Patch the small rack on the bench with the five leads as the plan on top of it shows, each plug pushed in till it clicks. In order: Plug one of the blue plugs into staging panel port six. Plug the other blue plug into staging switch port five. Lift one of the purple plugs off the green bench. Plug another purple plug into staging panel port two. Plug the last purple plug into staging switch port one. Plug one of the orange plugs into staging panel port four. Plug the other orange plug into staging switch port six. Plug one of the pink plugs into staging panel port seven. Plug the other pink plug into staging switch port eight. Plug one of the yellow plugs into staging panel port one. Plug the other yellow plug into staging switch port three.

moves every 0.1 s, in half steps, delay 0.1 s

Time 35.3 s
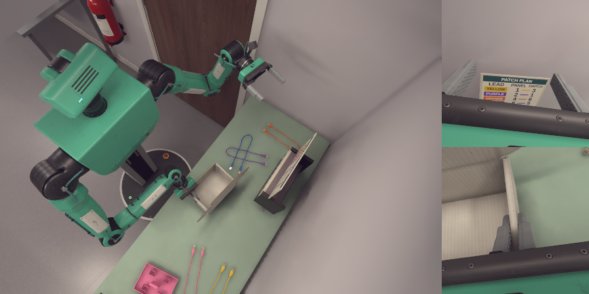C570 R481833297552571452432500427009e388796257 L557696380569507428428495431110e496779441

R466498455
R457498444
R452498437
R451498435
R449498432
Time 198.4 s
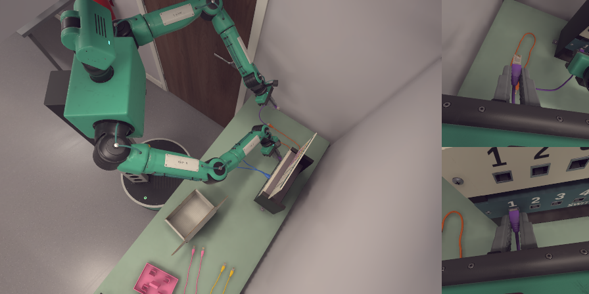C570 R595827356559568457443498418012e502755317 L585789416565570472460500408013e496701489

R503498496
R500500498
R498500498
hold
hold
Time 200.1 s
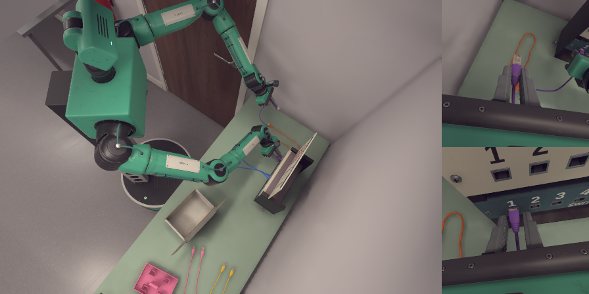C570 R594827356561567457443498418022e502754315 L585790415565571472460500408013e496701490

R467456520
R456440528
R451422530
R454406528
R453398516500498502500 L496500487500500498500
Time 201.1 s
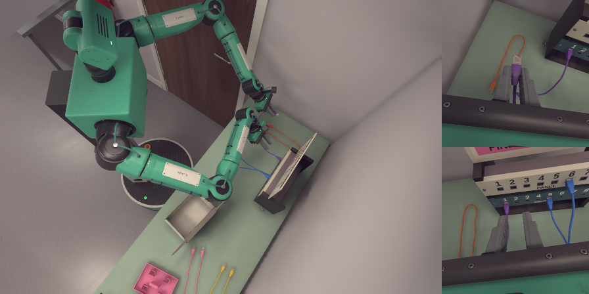C570 R565790355563568463451499413022e502743287 L583792400567566466455501411013e498709484

R423494431502484502500 L486508423493512489500
R426498437502486502500 L488506428495510491500
R431498442500488502500 L487506432495510491500
R439498447500488502500 L489506434495510491500
R442498452500490502500 L488508438495508493500
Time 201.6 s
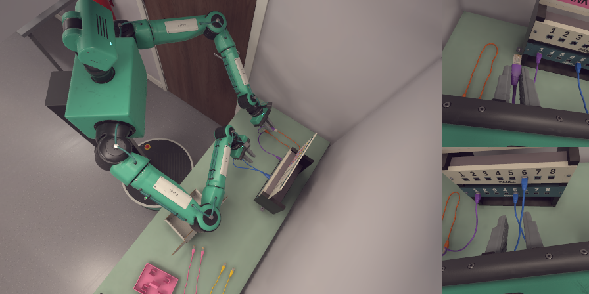C570 R548789340566569472462500408022e490740263 L580794381568559458447501415013e500720476

R448498456502492500500 L488506440497506494500
R453498461502492500500 L490506444497506494500
R458498466500494500500 L489508448
R464498471500496502500 L492512454498502498500
R471498478 L495516461
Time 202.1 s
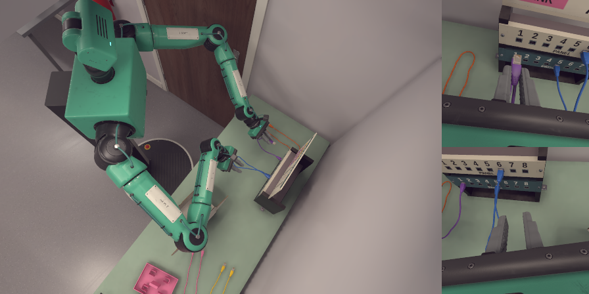C570 R534789328568570478469501405022e479737249 L577797364569555452443501418013e501728466

R480496485500498500500 L496522467
L499526478
R496498501 L502530488
L505530493
L509524495
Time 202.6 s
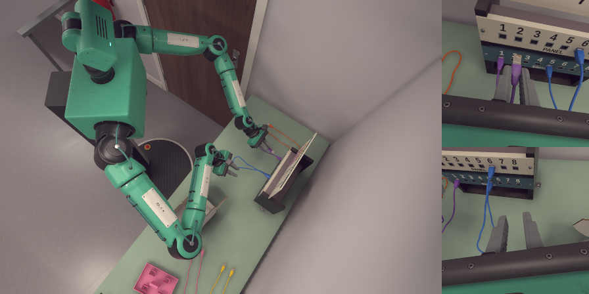C570 R531788326568570479470501405022e477737247 L578805358569555452443501418013e501735459

L513518492
L514510490
L514504490
L511500493
hold
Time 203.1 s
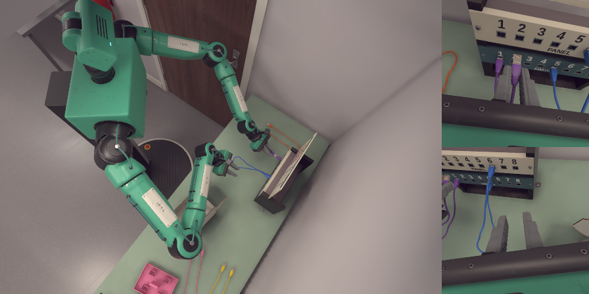C570 R531788326568571479470501405022e477737247 L582808355569555452443501418013e501736453

hold
hold
hold
hold
R499498504 L497498504
hold
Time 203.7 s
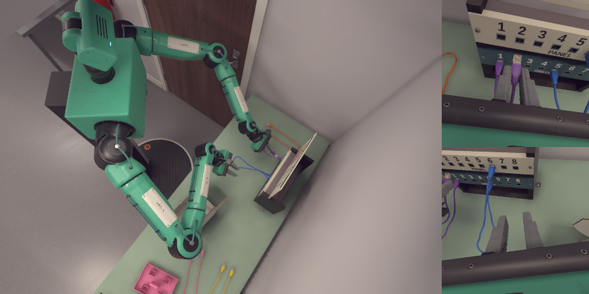C570 R531788326568571479470501405022e477737247 L582808355569555452443501418013e501736453

R497498504
hold
hold
L505496497500510498500
L513494494503518496500
L515492492503520496500
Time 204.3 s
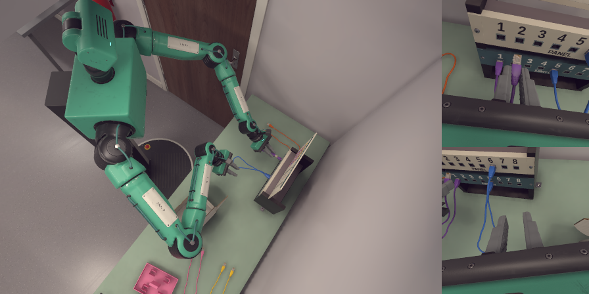C570 R531788326568570479470501405022e477737247 L583808354567554449439502421013e502735452

L514492490501518496500
L514494490500512498500
L513496492
hold
hold
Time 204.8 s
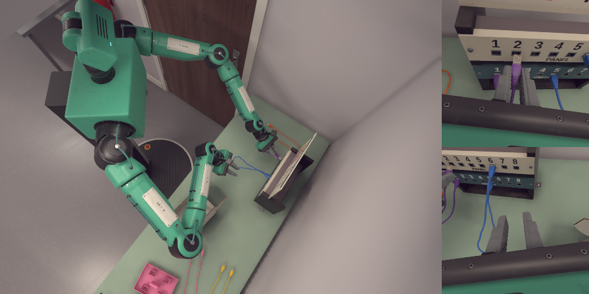C570 R531789326568570479470501405022e477737247 L588807351562554443430504428013e503732447

hold
hold
L498498502
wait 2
L498496500
L500496498
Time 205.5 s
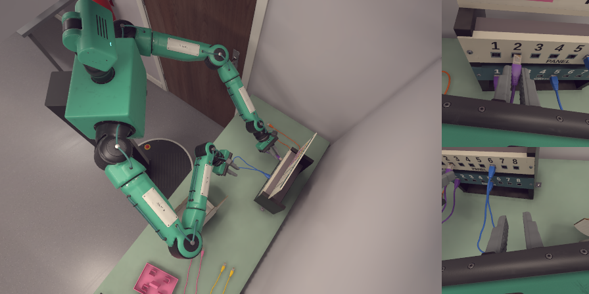C570 R531788326568570479470501405022e477737247 L588807351562554443430504428013e503732447

L502500500
L501502504
L501504506
L501504506
L503504506
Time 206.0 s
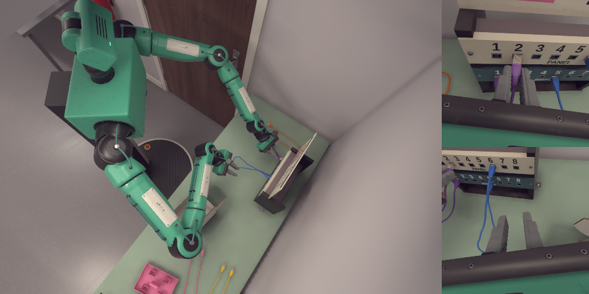C570 R531788326568570479470501405022e477737247 L589808351562553442430504429013e503732446

L503504505502498502500
L502502502503496505500
L502496500503494506500
L500494498507490511500
L500492498510486516500e514424429
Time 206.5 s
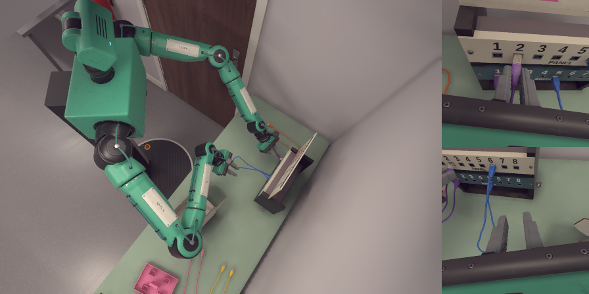C570 R531788326568570479470501405022e477737247 L589808351561559446433502426013e505725440

Re506494503 L500492498512486516500e507426422
L502490498510488514500e500444429
L504488499507490511500e493454434
L504488499503492506500e493470447
Le498494473
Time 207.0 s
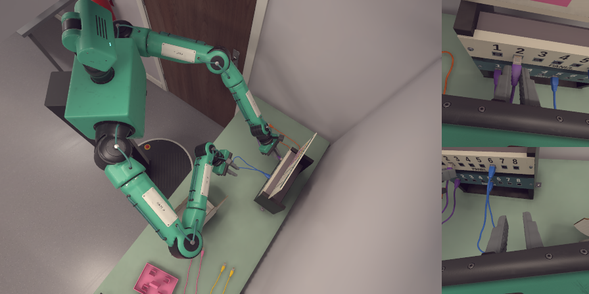C570 R531789326568570479470501405022e478736247 L588807350556571458441500420013e505709423

hold
L504490501498500498500
hold
hold
hold
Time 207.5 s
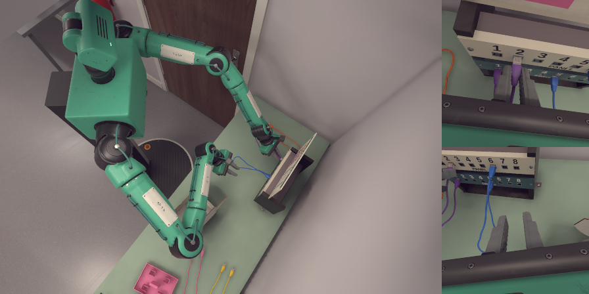C570 R531788326568570479470501405022e478736247 L588807350556572459440500420013e504708422

L506490501
L510490497
L517492494
L519492493
L521494491
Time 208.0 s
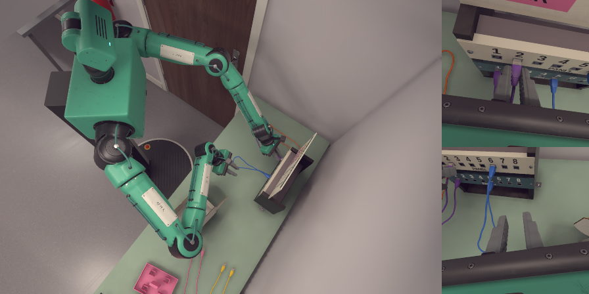C570 R531788326568570479470501405022e478736247 L589807349556572459440500420013e504711422

L524494487
L524494487e496536501
Le498530502
L517494494
L510494499
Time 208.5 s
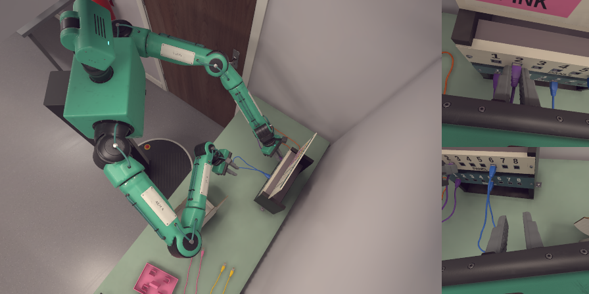C570 R531788326568570479470501405022e478736247 L590807348555572459440500420013e504715424

L501496504e502492498
L499496506e501496504
L497496506e501506506
Le500508502
hold
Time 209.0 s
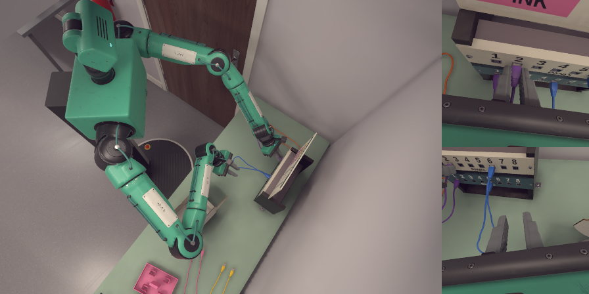C570 R531788326568570479470501405022e478736247 L590807348556571458440500420013e505712425

hold
hold
L497496506500500498510
hold
hold
hold
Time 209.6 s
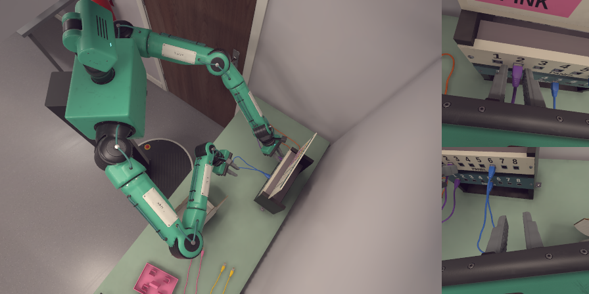C570 R531788326568570479470501405022e478736247 L591807349557571458440500420023e505712425

R498494500 L492494503
R500476498508506499500 L480480511e504486527
R503456496520512501500 L467464522e510478558
R503438496532518502500 L453450532e509482592
R505422493540524502500 L444440539498498500500e505488608
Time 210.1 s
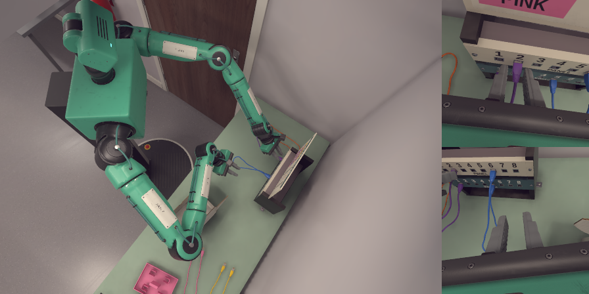C570 R532780325566574484462514409022e475732244 L586800353557571458441501420023e507708438

R505412493550530501500 L432440551498492500500e496486613
R507408491558534502500 L420446564500484498500
R509406491562536503500 L415454573499476496500
R509410491564536503500 L410468578499470496513
R509412493562536503500 L410476582499466496500
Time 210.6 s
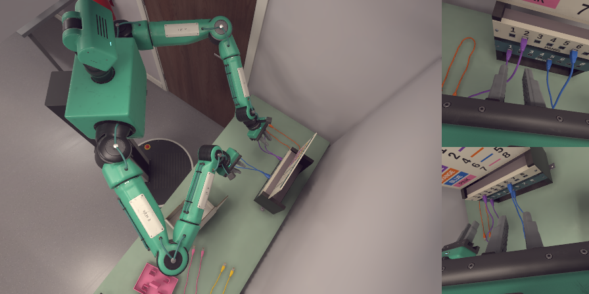C570 R535756322563578506437555445022e464723234 L566786371566568468456501410024e504705467

R509414493562536503500 L412478583499464494500
R509416495562536503500 L416480579499466494500
R509418493564538503500 L417480575499466496500
R509416493564538501500 L421482572499468496500
R509416493563536501500 L428484567501472496500
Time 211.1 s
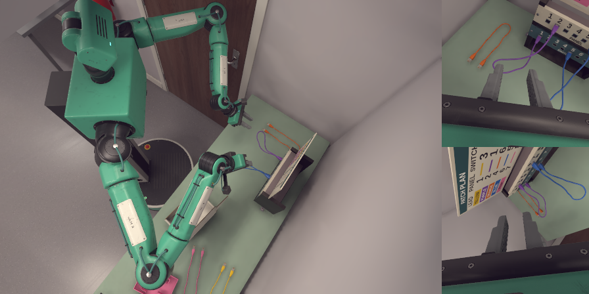C570 R538735320567570526427568504022e453717227 L546780390576564488484500401036e499707483

R511414493562536503500 L433486561500476498500
R511414491560536502500 L437488558500480498500
R512416489558534502500 L444490553502484500500
R512418489556532502500 L449492547502486500500e490498517
R512420488552530501500 L454492540500490500500e489494521
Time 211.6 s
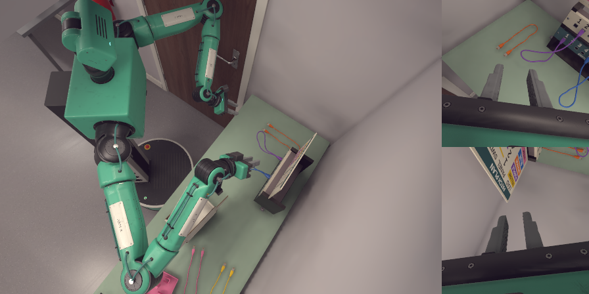C570 R541711317577552538438547563022e447713224 L530776405579562502503500400036e495708491

R512422486548528503500e500490498 L459490535500494500500
R512426484544526502500e504488501 L466492530
R515436482538524501500e504496499 L472492524
R512482484534520501500e494506499 L484496514
R510526487528518500500
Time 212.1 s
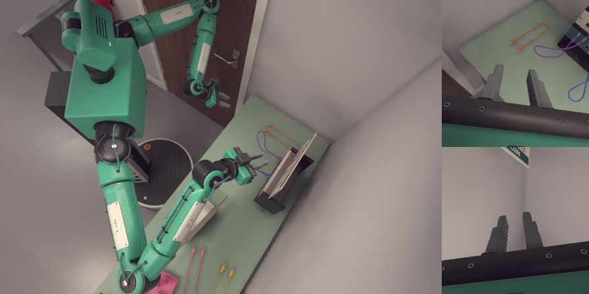C570 R546694311586536536458510590022e446711224 L521774414579562505507500400036e492707496

R503546492520512499500
R498546498512506500500
R496538501
R495530503
R497518504500500500500
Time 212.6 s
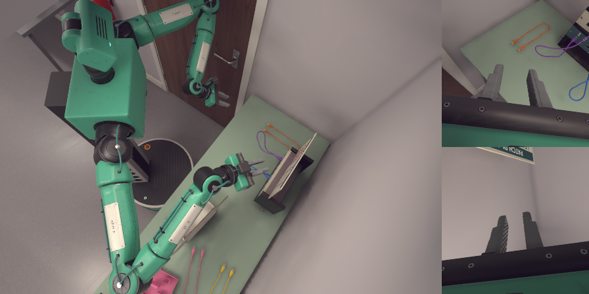C570 R547705310588532534464501593022e440712222 L521774413579562505507500400036e492707496

hold
hold
hold
B500499499
B504494493
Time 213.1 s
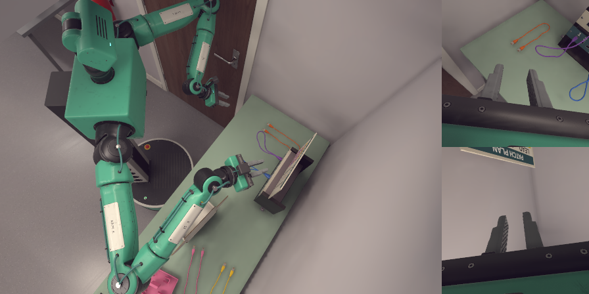C570 R547706309588532534464500593022e440712222 L521774413579562505507500400036e492707496

L496498501 B510484483
B516473471
B521463459
B526454450
B529448445
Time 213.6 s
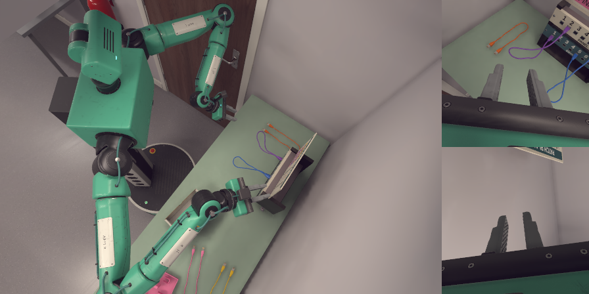C570 R547706269592532521478500598022e430712202 L536774376578562493492500400036e516707467

B530446442
B529447443
B527449445
B524456451
B520464460
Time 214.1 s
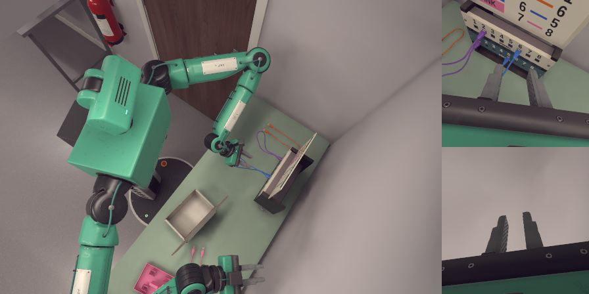C570 R536706212595532502498500600022e407712170 L547774319576562478472500404036e547707412

B516473470
B510484483
hold
hold
hold
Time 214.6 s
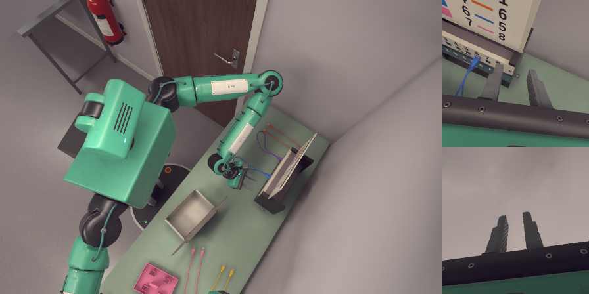C570 R533706202595532498502500600022e401712162 L548774308575562475468500405036e553707396

hold
hold
hold
hold
hold
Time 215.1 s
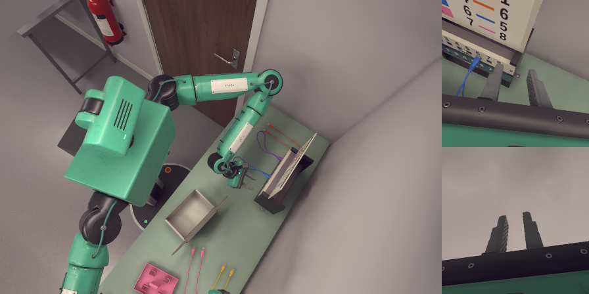C570 R533706201595532498502500600022e400712162 L548774307575562475468500405036e554707395

hold
hold
L505504519501492506500
L513510536500484512500
L519516551500478518500
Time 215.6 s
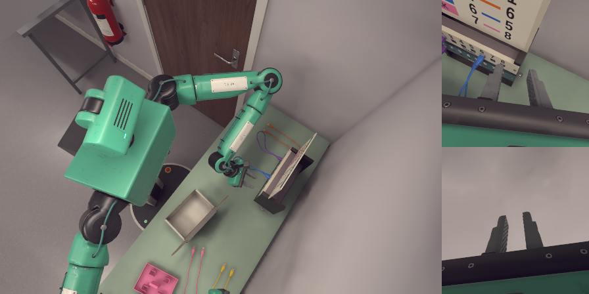C570 R533706202595532498502500600022e400712162 L551775313572566481476498403036e553707399

L520518559499472522500
L523520568498466526500
L524522572496462530500
L523522570494458531500
L523522570492456531500
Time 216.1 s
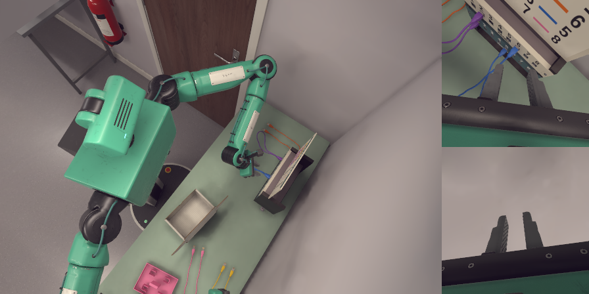C570 R533706202595532498502500600022e400712162 L557781329557582499508494401036e548708416

L523522570487454533500e471500567
L523522570483452532500
L524520572482448528500
L526522574480442526500
L529524579477436523500
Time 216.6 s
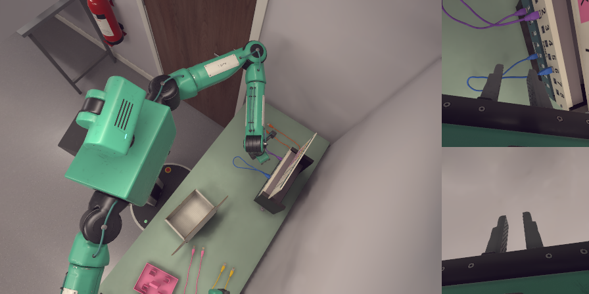C570 R533706202595532498502500600022e400713162 L565787348529596506556488418036e538710434

L533526583477430519500
L538526590482422512500e459506549
L542528593487418506500e464504539
L542532593495418503500e476504525
L538534590506422503500
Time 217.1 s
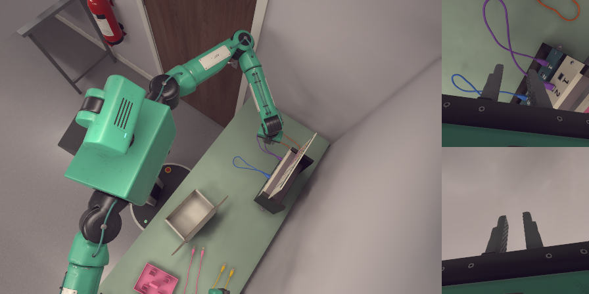C570 R533706202595532498502500600022e400712162 L576796373514599506597488480036e527712448

L533534583516428504500
L530536577519434507500
L525536568521440509500
L519538563523444511500
L514540557520450513500
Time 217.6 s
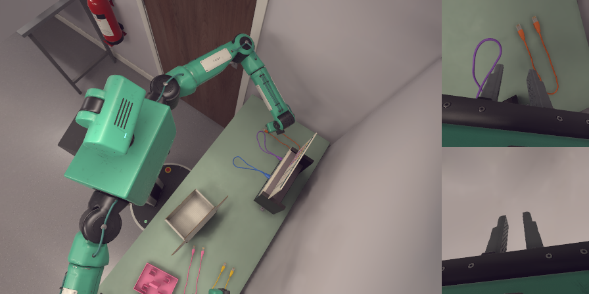C570 R533706202595532498502500600022e400712162 L585808395493596529589493544036e531717444

L511540548518456515500
L509540540516464516500
L507542533514466516500e531526452
L504544527512470516500
L503542519510474514500
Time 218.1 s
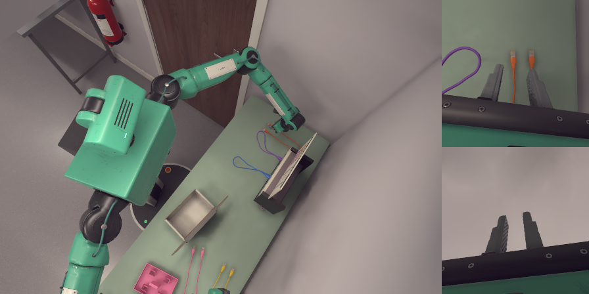C570 R533706202595532498502500600022e400712162 L588819404470589534572498569036e538724432

L500542514510476514500
L499540510509480511500
L497542508505486509500
L497540506503490505500
L499536504502496502500
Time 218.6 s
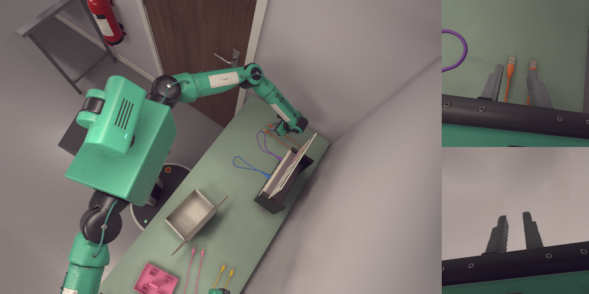C570 R533706202595532498502500600022e400712162 L588831406455583533559500581036e541735421

L500530500
L498516500
L498504500
hold
hold
hold
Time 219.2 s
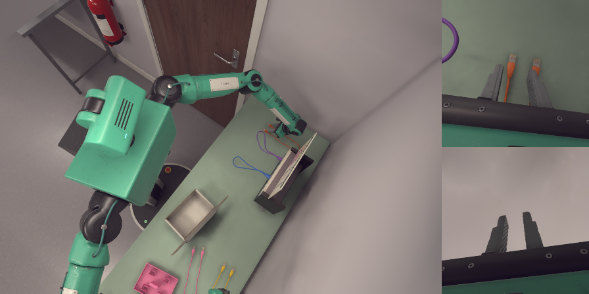C570 R533706202595532498502500600022e400712162 L588835406454583533559500581036e541738418

hold
L498498500
L498498498
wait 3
L494508501
L490518503
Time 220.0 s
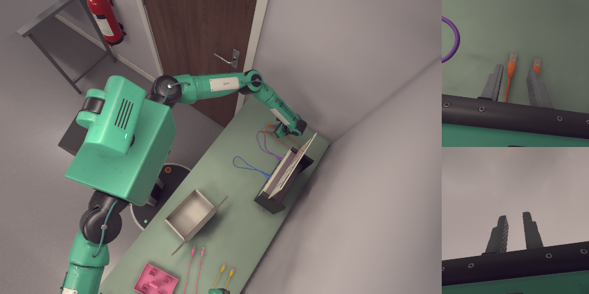C570 R533706202595532498502500600022e400712162 L588836406455583533559500581036e541738418

L490522503
L492520503500502500500
L492518501
L492518501e502508484
L494518501
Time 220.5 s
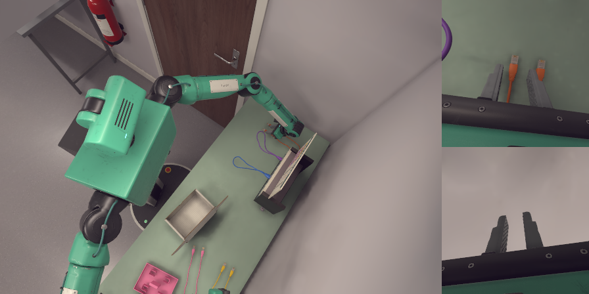C570 R533706202595532498502500600022e400712162 L586842406455582534560500580036e541741416

L494516501
L494514501
L496512501
L498512502
L498510502
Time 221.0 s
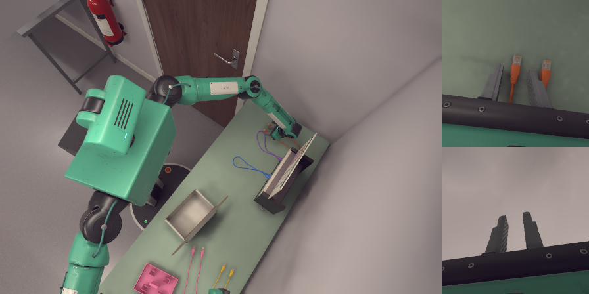C570 R533706202595532498502500600022e400712162 L585847406455582534560500580036e540744414

L496506501
hold
hold
L498496502500500500464
hold
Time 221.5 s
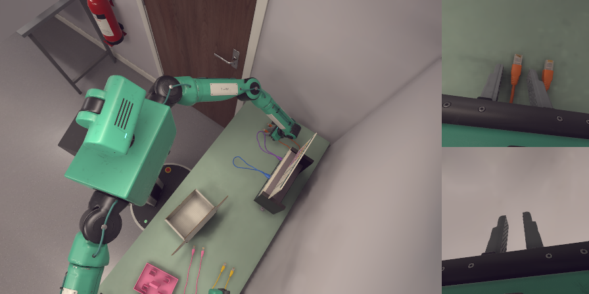C570 R533706202595532498502500600022e400712162 L585848406455582534560500580036e540745413

L498498500
hold
hold
hold
L498474502
L496448501
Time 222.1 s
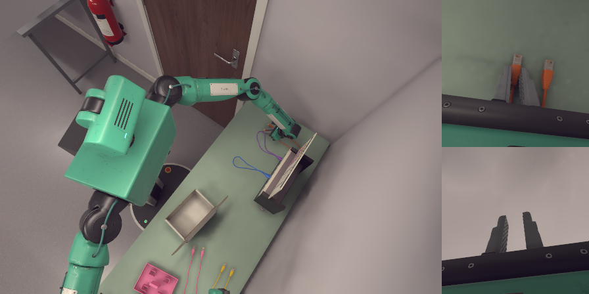C570 R533706202595532498502500600022e400712162 L585846406455582534560500580012e540743415

L496426501
R496498501 L496412501498502498500e497442548
L500398502491512489500e486426571
L502392500485522480500e472422585
L502394498479530475500e458430587
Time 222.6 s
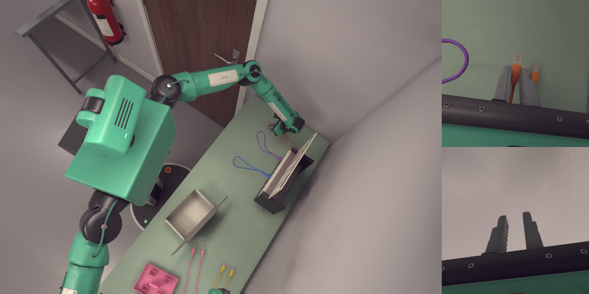C570 R533706202595532498502500600022e400712162 L585821407466588533567499574012e536725434

L502400498478534473500e448440582
L503402496474536472500e443446577
L505404495471538476500
L505406493471538478500
L503406492471540480500
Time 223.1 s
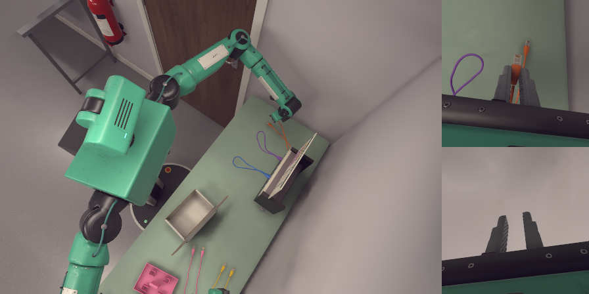C570 R533706202595532498502500600022e400713162 L586796406495598517586495550012e520711455

L501402492468544483500
L499400492468548485500
L499392492467552487500
L497386492469556492500
L495380491474560496500
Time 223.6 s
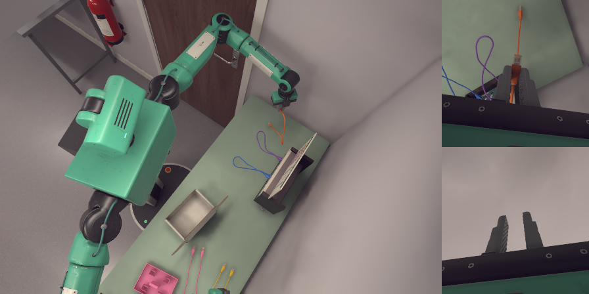C570 R533706202595532498502500600022e401713162 L587768404510598485599491509012e504706466

L493378493482564500500e503482496
L492378497490564501500e518480488
L492376499498562500500e529476482
L490378497509562495500
L493376493517562490500
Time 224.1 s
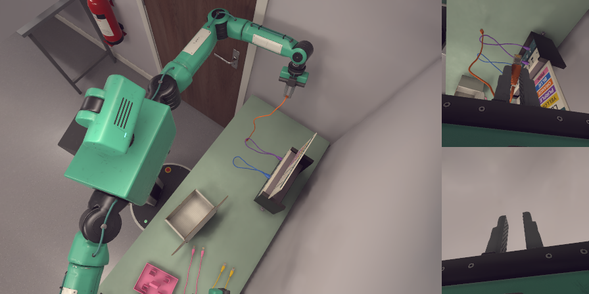C570 R533706202595532498502500600022e400712162 L585731403497596474584488447012e509700464

L494382483522558485500
L498388471527554478500
L500400458528552472500e541460463
L502414444524548469500e535458465
L503434432521542465500
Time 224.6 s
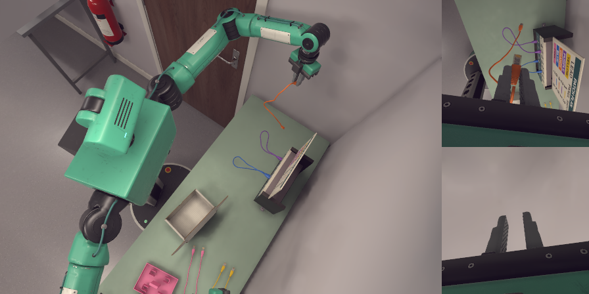C570 R533706202595532498502500600022e400712162 L585704395509599495548491413012e520690454

L503450424519540462500
L501462417515538462500
L500472413511536461500
L497478409510534459500
L493482408506534460500e517488478
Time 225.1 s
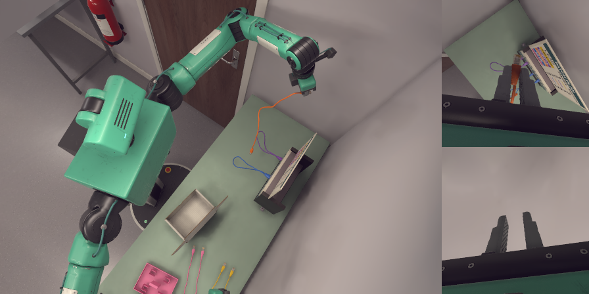C570 R533706202595532498502500600022e400712162 L585692370548588500507496400012e527686447

L487486403504534460500e517490480
L483490401501532462500e519492476
L478496394499530465500
L473500391498524471500
L470506393496514483500
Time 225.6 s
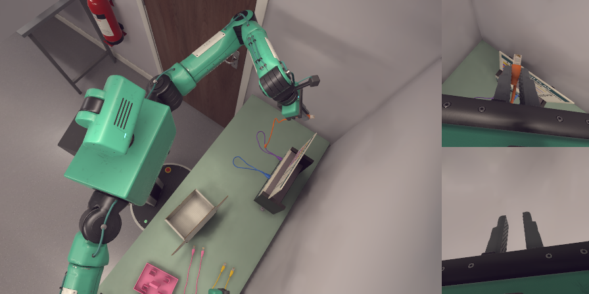C570 R533706202595532498502500600022e400712162 L581690344571569485480500402012e533683438

L468510397
L467512405
L468512411500500500500
L471510419e532478418
L473508430
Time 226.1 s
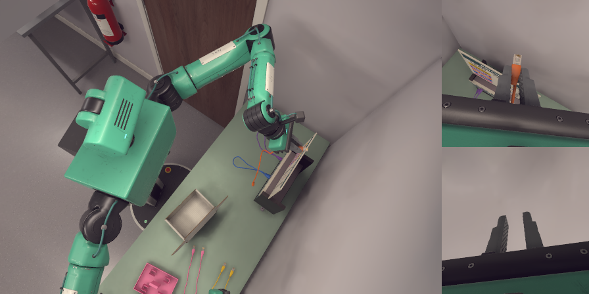C570 R533706202595532498502500600022e400712162 L572694314574565482476500403012e544677415

L475506436
L478508442
L481508449
L482506455
L485504464
